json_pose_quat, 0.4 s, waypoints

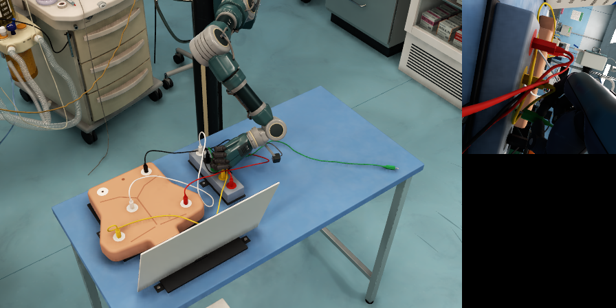R 63 -668 78, -89 12 -44, -17 -98 6, 0, tips 18 37 105, 18 58 110, 6 45 62, -10 43 56, -22 42 51. Base. Camera 369 -1923 1340, -14 71 -69, 98 18 -1
{"arm": {"position": [0.063, -0.668, 0.078], "rotation": [0.017, -0.843, 0.088, 0.531], "gripper": 0.000, "thumb": [0.018, 0.037, 0.105], "index": [0.018, 0.058, 0.110], "middle": [0.006, 0.045, 0.062], "ring": [-0.010, 0.043, 0.056], "little": [-0.022, 0.042, 0.051]}, "base": [0.000, 0.000, 0.000]}

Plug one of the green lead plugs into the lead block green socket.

{"arm": {"position": [0.068, -0.670, 0.076], "rotation": [0.017, -0.843, 0.087, 0.531], "thumb": [0.021, 0.059, 0.090], "index": [0.024, 0.033, 0.090], "middle": [0.006, 0.044, 0.063], "little": [-0.021, 0.041, 0.051]}, "base": [0.000, 0.000, 0.001]}
